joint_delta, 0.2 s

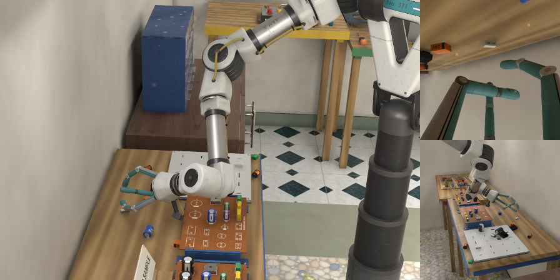R joints 56 34 -107 73 26 -97 92, 582 -464 49, 16 -86 -48, 84 -14 53, 54, tips 0 46 164, 23 13 199, -24 13 199. Torso joints 522. Base. Camera 1498 843 1033, -61 -65 -45, -74 67 2

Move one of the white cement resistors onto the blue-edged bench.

R557520438556546499239499t500501500i500500500m501500500 B500500500
